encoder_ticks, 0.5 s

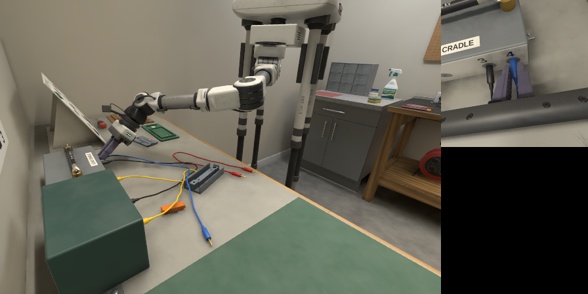R joints -16 81 98 91 142 59 -70, 863 -328 46, 67 -26 -69, -36 -93 0, 11. Torso joints 676. Base. Camera 1231 336 372, -80 -45 -40, -51 86 3
1863,2975,3168,3081,3666,2722,1251,11,676,0,0,2048

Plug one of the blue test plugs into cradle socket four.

1865,2974,3167,3077,3664,2722,1253,23,676,0,0,2048
